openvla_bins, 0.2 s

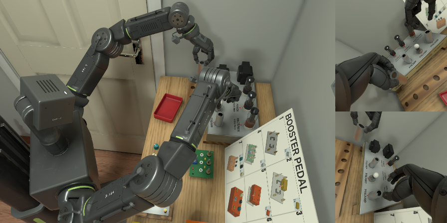R 188 -30 817, 4 63 77, 71 -56 43, 30, tips 13 18 105, 20 60 105, 5 60 105, -9 34 56, -18 33 50. L 135 -192 934, 4 63 78, -97 -18 19, 18, tips 13 -21 104, 20 -53 106, 5 -51 105, -8 -36 47, -18 -35 43. Base. Camera 809, -4 -62 -78

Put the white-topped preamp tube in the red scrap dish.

131 116 151 127 112 108 94 128 128 128 128 128 128 128 128 128 128 128 128 128 128 128 127 128 128 128 128 128 10 128 132 130 129 126 129 128 127 129 128 128 128 128 128 128 128 128 128
